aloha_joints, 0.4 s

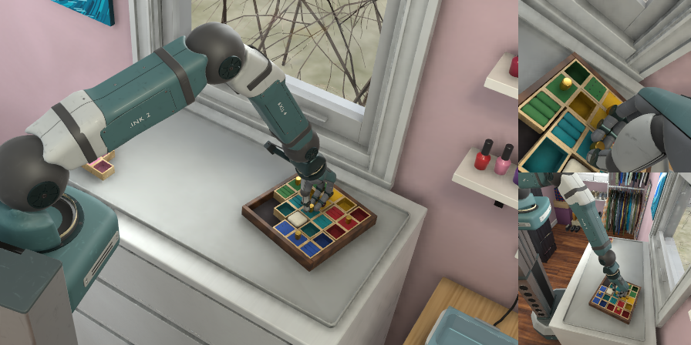R joints 35 66 84 5 -5, 560 -339 53, -20 7 -98, 84 -51 -21, 8, tips 16 35 124, 23 58 124, 6 58 125. Torso joints 980. Base. Camera -573 -545 1222, 70 21 -69, 34 -94 6
[0.616, 1.150, 1.464, 0.088, -0.087, 0.08, 0.016, 0.035, 0.124, 0.023, 0.058, 0.124, 0.006, 0.058, 0.125, 0.980, 0.000, 0.000, 0.000]

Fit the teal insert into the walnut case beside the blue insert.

[0.610, 1.087, 1.512, 0.103, -0.081, 0.20, 0.015, 0.029, 0.124, 0.023, 0.063, 0.124, 0.006, 0.065, 0.124, 0.980, 0.000, 0.000, 0.000]
